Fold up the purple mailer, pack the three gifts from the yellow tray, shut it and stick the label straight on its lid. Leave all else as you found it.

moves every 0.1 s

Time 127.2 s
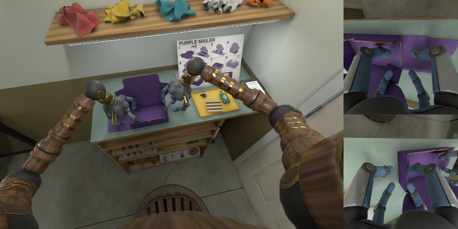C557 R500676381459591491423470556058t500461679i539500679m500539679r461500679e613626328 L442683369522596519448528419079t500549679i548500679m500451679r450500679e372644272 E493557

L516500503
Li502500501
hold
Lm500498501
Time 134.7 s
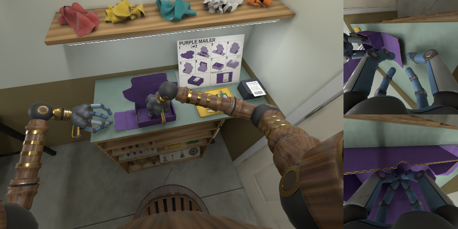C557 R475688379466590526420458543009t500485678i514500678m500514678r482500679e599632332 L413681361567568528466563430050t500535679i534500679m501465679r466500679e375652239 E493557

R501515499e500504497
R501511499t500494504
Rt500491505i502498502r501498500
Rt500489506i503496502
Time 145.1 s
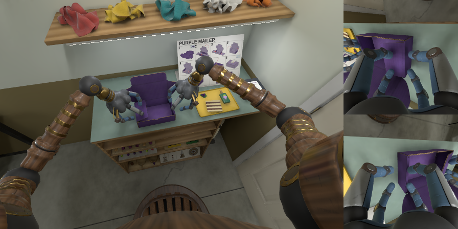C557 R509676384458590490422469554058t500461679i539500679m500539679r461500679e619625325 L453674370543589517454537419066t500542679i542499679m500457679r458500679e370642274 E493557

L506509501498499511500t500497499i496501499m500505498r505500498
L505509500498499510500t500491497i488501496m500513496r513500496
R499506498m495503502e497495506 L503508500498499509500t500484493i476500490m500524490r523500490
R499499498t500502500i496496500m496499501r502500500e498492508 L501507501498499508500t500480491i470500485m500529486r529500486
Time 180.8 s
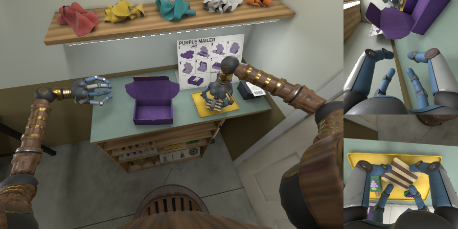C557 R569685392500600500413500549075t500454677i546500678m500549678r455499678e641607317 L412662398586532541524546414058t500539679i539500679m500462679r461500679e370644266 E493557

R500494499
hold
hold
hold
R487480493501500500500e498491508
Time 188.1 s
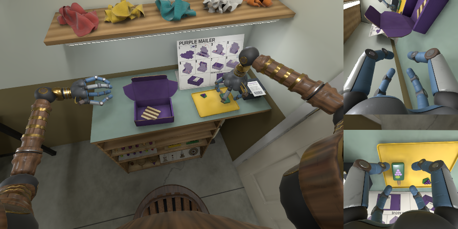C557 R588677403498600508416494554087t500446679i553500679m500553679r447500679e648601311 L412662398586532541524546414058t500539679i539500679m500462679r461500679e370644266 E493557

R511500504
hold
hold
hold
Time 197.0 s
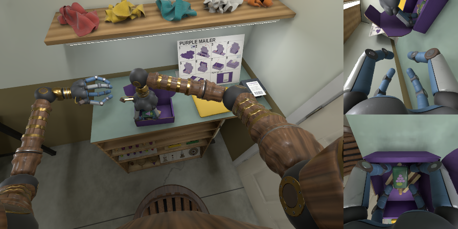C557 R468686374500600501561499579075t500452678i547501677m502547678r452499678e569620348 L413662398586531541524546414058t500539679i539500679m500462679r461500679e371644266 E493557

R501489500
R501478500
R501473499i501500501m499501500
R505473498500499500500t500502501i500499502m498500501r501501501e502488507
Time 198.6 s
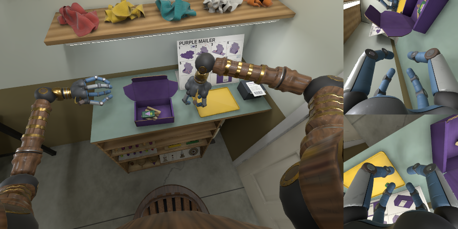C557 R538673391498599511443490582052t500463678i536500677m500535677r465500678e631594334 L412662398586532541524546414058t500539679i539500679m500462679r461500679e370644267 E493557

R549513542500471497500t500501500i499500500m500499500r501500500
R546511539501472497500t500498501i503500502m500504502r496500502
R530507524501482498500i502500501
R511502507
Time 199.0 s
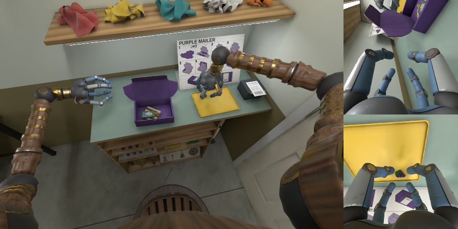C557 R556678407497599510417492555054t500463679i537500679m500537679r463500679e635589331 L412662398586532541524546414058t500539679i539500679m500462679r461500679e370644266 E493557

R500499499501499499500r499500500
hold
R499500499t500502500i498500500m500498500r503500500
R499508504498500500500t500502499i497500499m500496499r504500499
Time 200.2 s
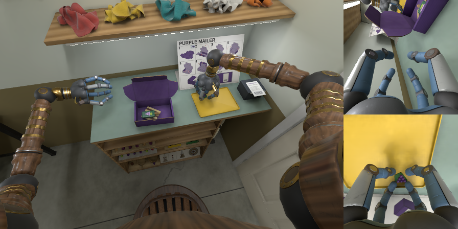C557 R556689411500600500416500555043t500468678i531500678m500531678r469500678e627593337 L412662398586532541524546415058t500539679i539500679m500462679r461500679e370644266 E493557

R499502502t500504501i497500501m500497501r503500501
Rt500501500i499500500m500499500r501500500
Rt500504498i493500497m500493497r506501497
R500503500t500506497i490500496m499490496r509501496
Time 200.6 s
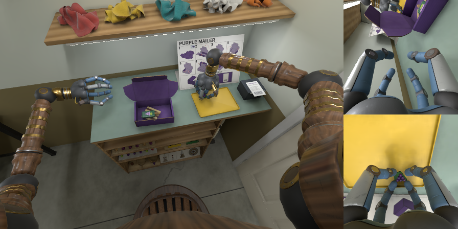C557 R555689412500600500416500555036t500471678i528500678m501527678r473500678e626593338 L412662398586531541524546414058t500539679i539500679m500462679r461500679e370644267 E493557

hold
Rt500502500i497500499m500497499r503500499
Rt500501500i499500500m500499500r502499500
Ri497500499m501498499r503499499
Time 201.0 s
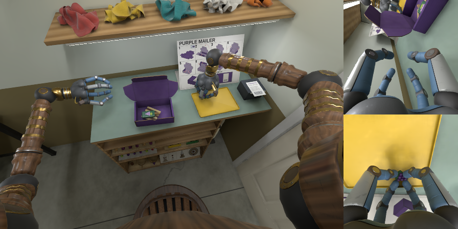C557 R555689412500600500416500555025t500475677i522500676m499521676r478501676e626594338 L412662398586532541524546414058t500539679i539500679m500462679r461500679e370644266 E493557

Rt500502500
hold
hold
R501499499
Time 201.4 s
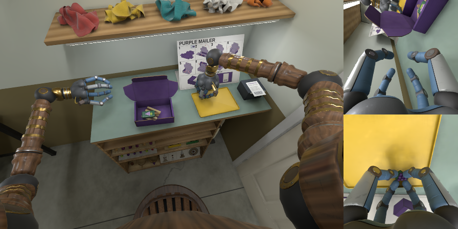C557 R555689412500600500416500555025t500476677i522500676m499520676r479501675e626594338 L412662398586532541524546414058t500539679i539500679m500462679r461500679e370644266 E493557

R501497499
R501496500
R500496500t500502499i496500498m500497499r503500499
R500495499
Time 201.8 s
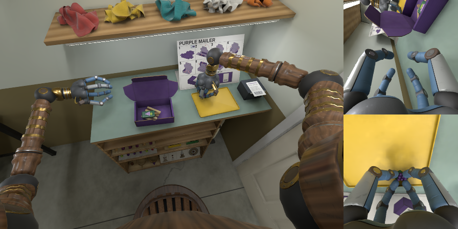C557 R555688412500600500416500555022t500478676i521499676m500520675r479500676e626593338 L412662398586532541524546414058t500539679i539500679m500462679r461500679e370644266 E493557

R500495499i496501499
R501495499
R501495499r502500500
R500493499t500496503i505500504m501506504r494500504
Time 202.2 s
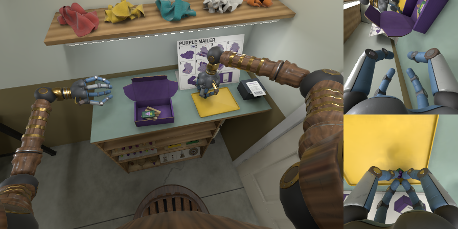C557 R556686412500600500416500555020t500478676i518500675m499518675r482500675e626592338 L412662398586532541524546414058t500539679i539500679m500462679r461500679e370644266 E493557

Rt500499503i502500504m501503504r497500504
Rt500500502r499500503
Rt500504501i496500501m500497501r503500501
R500499499t500505500i495500500m500495500r505500500
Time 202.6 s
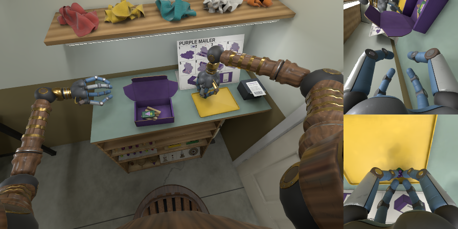C557 R555685412500600500416500555022t500479679i519500679m500520679r480500679e627592338 L412662398586532541524546414058t500539679i539500679m500462679r461500679e370644266 E493557

Rt500505500i494500500m500495500r505500500
Rt500505500i494500500m500495500r505500500
R501498499t500505500i494500500m500495500r505500500
R500494499t500505500i494500499m500494500r506500500
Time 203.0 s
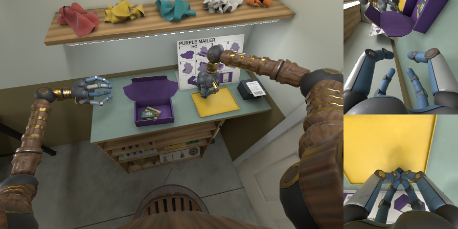C557 R555685412500600500416500555009t500485679i513500680m500514679r486500679e627592338 L412662398586532541524546414058t500539679i539500679m500462679r461500679e370644266 E493557

R500489499t500505500i493500499m500494500r506500500 L500500499
R500492499t500505500i494500499m500494499r506500499
R500497499t500506500m500493499r507500499
Rt500506499i496500498m500495498r504500498 L501499499
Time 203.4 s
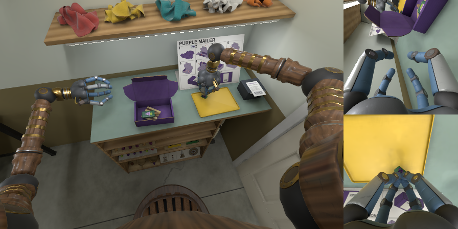C557 R555682412500600500416500555004t500488681i511500681m500512681r489500681e627591338 L412663398586532541524546414058t500539679i539500679m500462679r461500679e370644266 E493557

Rt500506496i490500495m500490495r509500495
Rt500507496m500489495r510500495
hold
R504495492502509500500
R510488480504524501500
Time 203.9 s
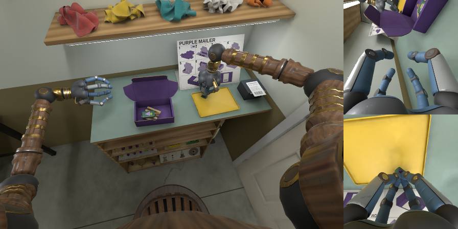C557 R556681409500600502422499563003t500489681i511500681m500511681r489500681e629591336 L412663398586532541524546414058t500539679i539500679m500462679r461500679e370644266 E493557

R516484469504534502500t500506496i491500495m499491494e529504473
R520487463502537502500r509500495e529506470
R516492470500529502500m499491495e520507477
R507497486499514501500t500506497
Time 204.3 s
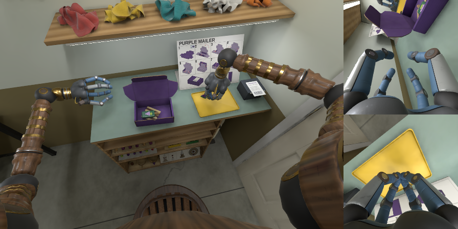C557 R563676397499600506459494591003t500488680i510500681m500512681r490500681e640593325 L412662398586532541524546415058t500539679i539500679m500462679r461500679e370644267 E493557

Rr508499496
Ri492500496
Rm499492495
hold
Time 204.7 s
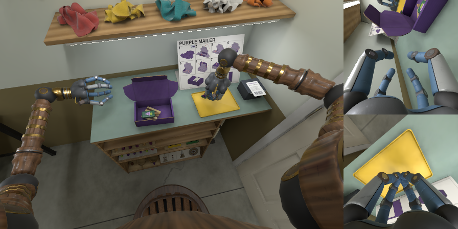C557 R563676397499600505460495591004t500488680i510500681m500511681r489500681e641593324 L412663398586532541524546414058t500539679i539500679m500462679r461500679e370644266 E493557

Rt500505497i497500498m499493496r504500497
Rt500490503i513500504m498508502r488500504
Rt500460508i561500510m499543509r439500510
Rt500425506i603500498m499579505r398500498
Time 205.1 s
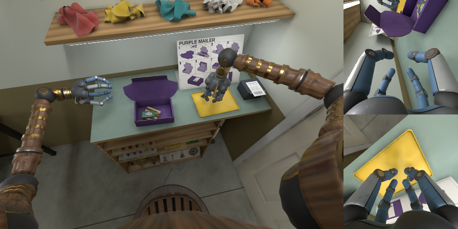C557 R563676397499600505460495591052t500462687i545500690m498534687r456499690e641593324 L412662398586532541524546414058t500539679i539500679m500462679r461500679e370644267 E493557

Rt500421497i615500474m500579499r385500474
Rt500452494i574500472m500561490r426500473
R500499498t500476493i536500478m501532491r462500478
Rt500486495i515500489m501515494
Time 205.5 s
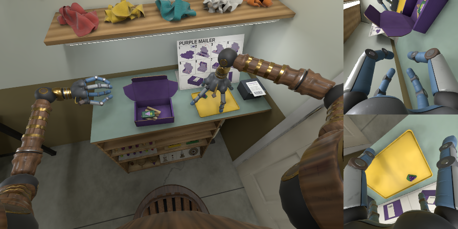C557 R563676397499600505460495591191t500396682i635500667m499607681r361500664e641593324 L412662398586532541524546414058t500539679i539500679m500462679r461500679e370644267 E493557

Rt500489496r494500495
Rr495500496
Rt500507500i507500494m501497500r494500495
R500500500t500515500m501491500
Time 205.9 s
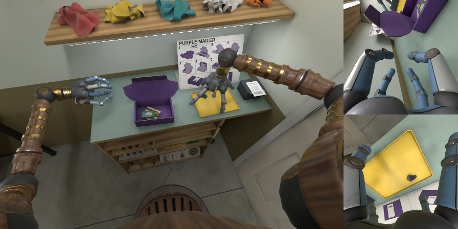C557 R563676397499600505460495591195t500393679i643500660m500608679r356500659e641593324 L412662398586532541524546414058t500539679i539500679m500462679r461500679e370644266 E493557

R499500501500501500500m501488500
R499500501t500509499m500489499
R499500501500501500500t500505500m500489500
R499500501t500504500m500489500
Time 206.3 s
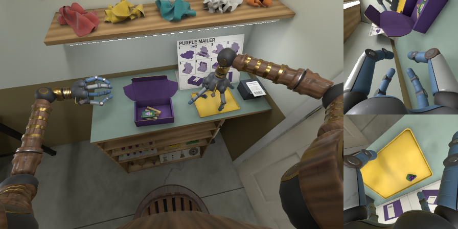C557 R562677398499600505461495592167t500406679i646500658m500593679r356500659e640593325 L412662398586532541524546414058t500539679i539500679m500462679r461500679e370644266 E493557

R499500501500501500500t500505500m500488500
R499500501t500507500m500489500
R499500501t500508500m500489500
R499500501t500508500m500488500
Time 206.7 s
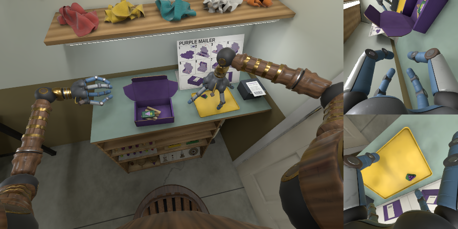C557 R562677399499600504462496592144t500415679i646500658m500579679r356500659e639594325 L412662398586532541524546414058t500539679i539500679m500462679r461500679e370644266 E493557

R499500501500501500500t500507500m500488500
R499500502t500507500m500488500
R499501502t500508500m500488500
R499501501t500508500m500488500
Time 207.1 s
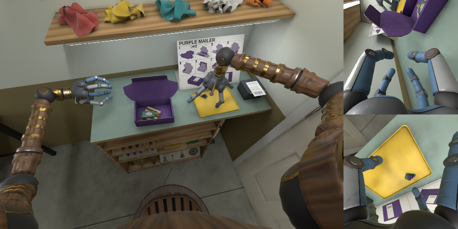C557 R561678400499600504463496593120t500424679i646500658m500564679r356500659e638594326 L412662398586532541524546414058t500539679i539500679m500462679r461500679e370644266 E493557

R499500500499501500500t500508500m500488500
R499500501t500510500m500488500
R499500501t500512500m500488500
R499500501t500512500m500487496
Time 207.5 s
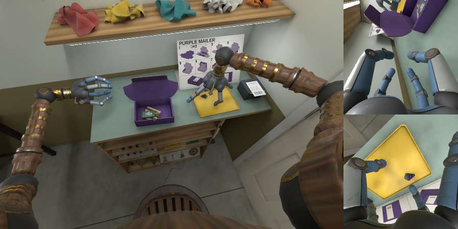C557 R561678400499600503463497593092t500437679i646500658m500550679r356500659e637594327 L412662398586532541524546414058t500539679i539500679m500462679r461500679e370644266 E493557

R499500501t500512500m500487491
R499500501t500512500m500489489
R499500501t500513498m500490488
R499500501500501500500t500513493m500496494
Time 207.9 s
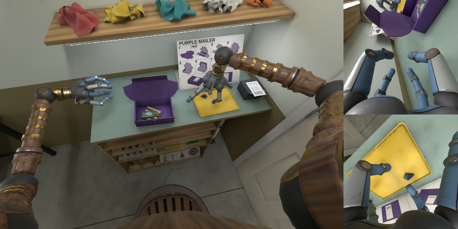C557 R560678401499600503464497593061t500453678i646500658m500534665r356500659e637594328 L412662398586532541524546414058t500539679i539500679m500462679r461500679e370644266 E493557

R499501501t500512489m500497496
R499501501t500510487
R499500501t500508495m500496497
R499500502t500507500i497500503m500487492r502500501
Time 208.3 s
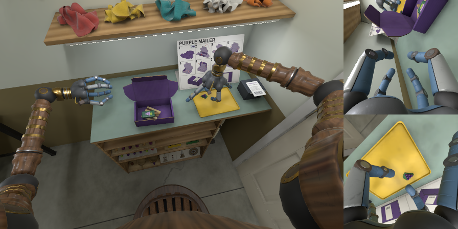C557 R560679402499600503464497593045t500467666i646500658m500531662r356500659e636595329 L412662398586532541524546414058t500539679i539500679m500462679r461500679e370644266 E493557

R499500502t500498502i500500499m500501500r498500498
R499500501500501500500t500499496i501500499m500504502
R499500501t500498497i502500498r497500497
R499500501t500501496r495500496
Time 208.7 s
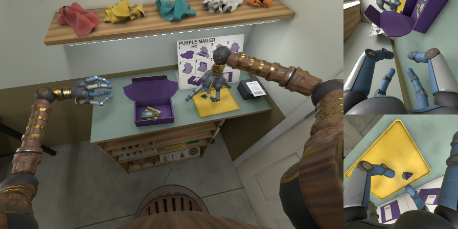C557 R559679403499600503465497594046t500466664i646500657m500532663r358500661e635595329 L412662398586532541524546414058t500539679i539500679m500462679r461500679e370644266 E493557

R499500501t500501499
R499500501t500501499
R499500501
R499500501500501500500
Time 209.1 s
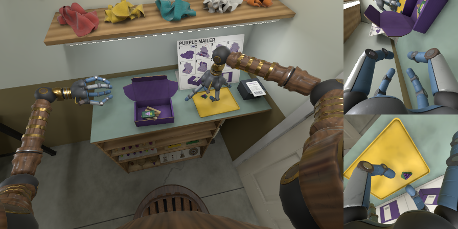C557 R559680404499600503465497594046t500467663i646500658m500533663r355500658e634595330 L412662398586532541524546414058t500539679i539500679m500462679r461500679e370644266 E493557

R499500501
R500500501
R500500501
R499500501
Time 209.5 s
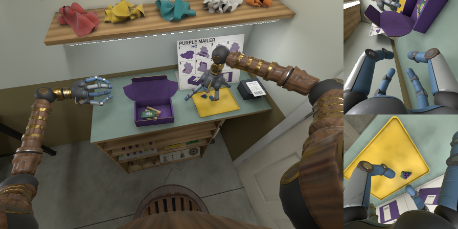C557 R558680405499600503466497594046t500467663i646500658m500533663r355500658e633596331 L412662398586532541524546414058t500539679i539500679m500462679r461500679e370644266 E493557

R499500501
R499500502
R499500502500501500500
R499500501e496496505
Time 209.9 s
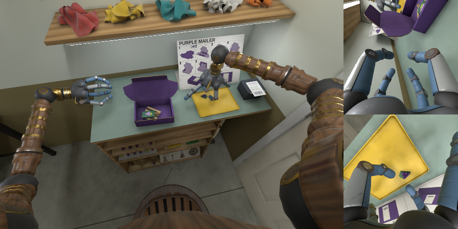C557 R558680406499600502467498594046t500467663i646500658m500533663r355500658e632596331 L412662398586532541524546414058t500539679i539500679m500462679r461500679e370644266 E493557

R500500501e496497505
R500500501
R499501500
R499500501
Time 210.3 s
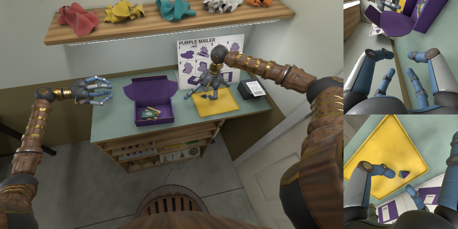C557 R558681407499600502467498594046t500467663i646500658m500533663r355500658e632595332 L412662398586532541524546414058t500539679i539500679m500462679r461500679e370644266 E493557

R499500501
R499500501500501500500
R499500501
R499500501
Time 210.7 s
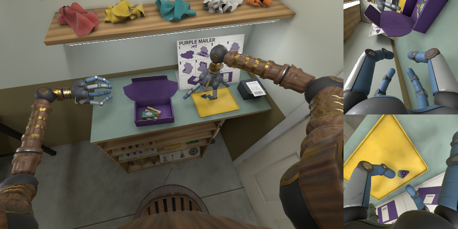C557 R557681408499600502468498595046t500467663i646500658m500533663r355500658e631595333 L412662398586532541524546414058t500539679i539500679m500462679r461500679e370644266 E493557

R499500501
R499500501
R500500501
R500500500
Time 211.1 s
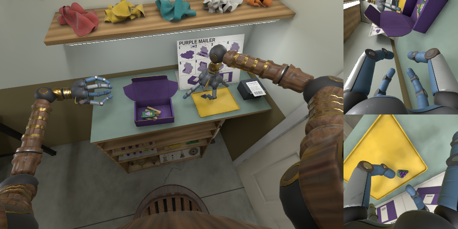C557 R557682409499600502468498595046t500467663i646500658m500533663r355500658e630596334 L412662398586532541524546414058t500539679i539500679m500462679r461500679e370644266 E493557

hold
hold
hold
R501507499499498500500
R501516498498495499500
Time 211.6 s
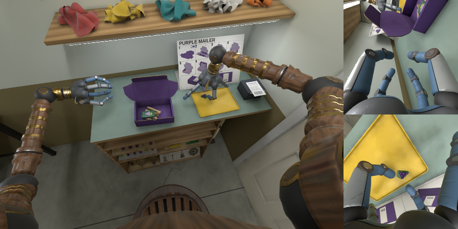C557 R557684409500600501465499594046t500467663i646500658m500533663r355500658e629596334 L412662398586532541524546414058t500539679i539500679m500462679r461500679e370644266 E493557

R500519498499495499500
R500516498500497500500
R500513498
R500510498
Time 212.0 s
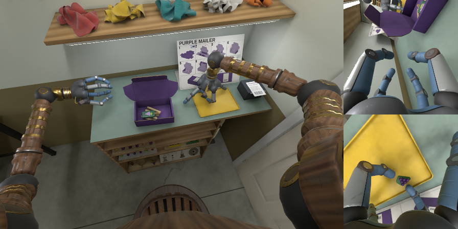C557 R557691408500600500462500592046t500467663i646500658m500533663r355500658e628600334 L412662398586532541524546414058t500539679i539500679m500462679r461500679e370644266 E493557

R501505496e498500501
R503501494
R504500492
R503501491
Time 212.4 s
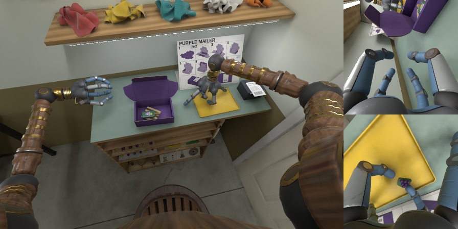C557 R558693406500600501462499592045t500467663i646500658m500532662r355500658e629600332 L412663398586532541524546414058t500539679i539500679m500462679r461500679e370644266 E493557

R502501494
R501502498
R500502502
R499503503m500501502
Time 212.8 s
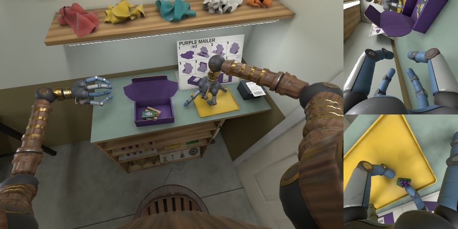C557 R558693406500600501462499592044t500467663i646500658m500531661r355500658e629601332 L412663398586532541524546414058t500539679i539500679m500462679r461500679e370644267 E493557

R499503502
hold
hold
Rm500503501
Rm500503502
hold
Rm500504502
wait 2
R501500498
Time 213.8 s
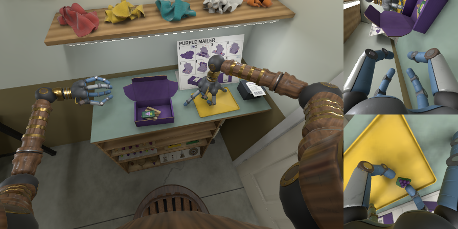C557 R558693406500600501462499592045t500467663i646500658m500533663r355500658e629601332 L412663398586532541524546414058t500539679i539500679m500462679r461500679e370644267 E493557

R502499496t500499501
R503499494
R503500493m499501501
R502500494r499500499
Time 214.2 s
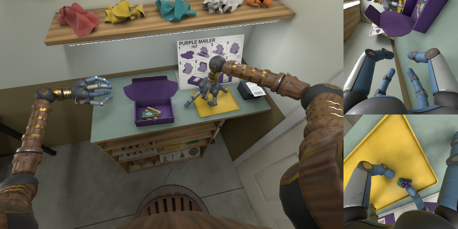C557 R559693404500600501462499592048t500467663i646500658m500535664r355500658e630601331 L412663398586532541524546414058t500539679i539500679m500462679r461500679e370644266 E493557

R501501496t500502498i497500503m500496498r501500501
Rt500503498i493500506m500494497r505500505
R500502499i493500506r508500507
Ri492500506r509500507
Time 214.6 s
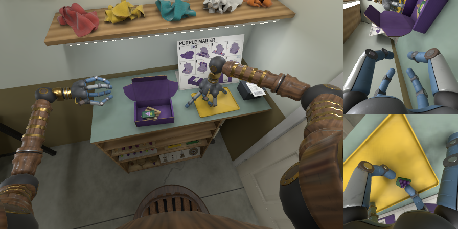C557 R559694404500600500462500592040t500470661i640500663m500529661r360500663e631602330 L412663398586532541524546414058t500539679i539500679m500462679r461500679e370644266 E493557

Ri492500506r508500506
Rt500497502i507500494m500504502r497500497
Rt500499502m500500502r492501493
Rt500499501m500501501r493500494
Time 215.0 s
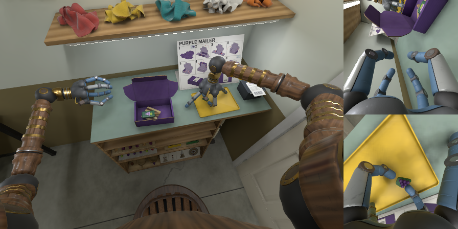C557 R559694404500600501462500592041t500469662i644500660m500530662r356500660e631601331 L412663398586532541524546414058t500539679i539500679m500462679r461500679e370644267 E493557

Rt500502500i501500500m500497499r499500499
Rt500503499i492500506m500496498r507500506
Ri492500506
Rt500502500i492500506r508500506
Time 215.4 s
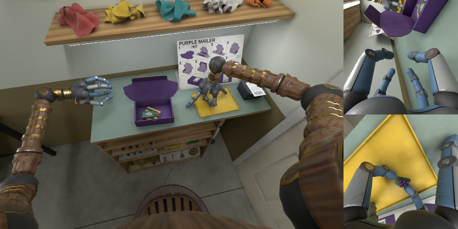C557 R559694404500600500462500592035t500472661i636500666m500527660r360500662e630602331 L412663398586532541524546414058t500539679i539500679m500462679r461500679e370644267 E493557

Ri497500502m500498500r508500506
Rt500501500r508500506
Rt500501500i499500501m500498500r508500506
Rt500502500i499500501
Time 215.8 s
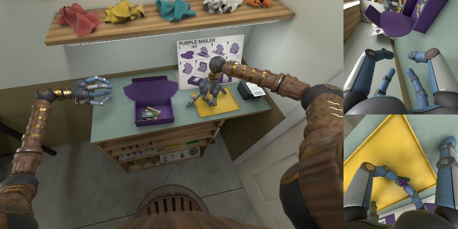C557 R559693404500600500462500592032t500473661i634500668m500525660r362500665e631602331 L412663398586532541524546414058t500539679i539500679m500462679r461500679e370644267 E493557

R500499499m500498500r508500506
R500499499t500502500
Rm500498500
Rt500502500r504500503
Rm500498500
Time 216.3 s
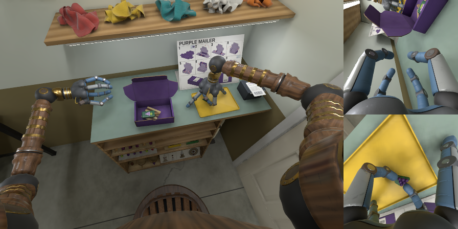C557 R559693404500600501462499592028t500475661i634500668m500523661r365500667e631601331 L412663398586532541524546414058t500539679i539500679m500462679r461500679e370644267 E493557

R500501499r502500501
R500502499t500500499i499500500m500499500r501500500
R500503498499500501500t500499500i501500500m500500499r501500500
Rt500498500m500501500r499500500
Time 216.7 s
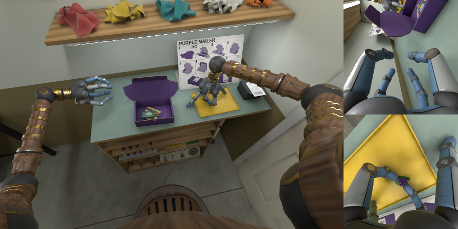C557 R559693404500600500462500592028t500475661i633500668m500523661r363500665e631602331 L412663398586532541524546414058t500539679i539500679m500462679r461500679e370644267 E493557

R500503498t500498500i501500500m500503500r502500502
Rt500500499i498500501m500501500
Rt500500499i498500501m500501500
Rt500501500i498500501
